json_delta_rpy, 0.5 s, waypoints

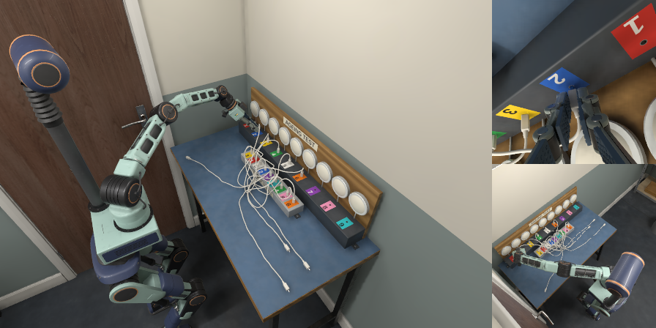R 749 313 111, 57 -29 -77, 46 89 1, 11. Base. Camera 117 -855 1024, 32 67 -66, 89 -46 -4

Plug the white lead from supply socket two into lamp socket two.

{"arm": {"position": {"x": -2.1, "y": 0.6, "z": -16.2}, "rotation": {"roll": 0.0, "pitch": 0.3, "yaw": 0.0}, "grip": 0.04}}
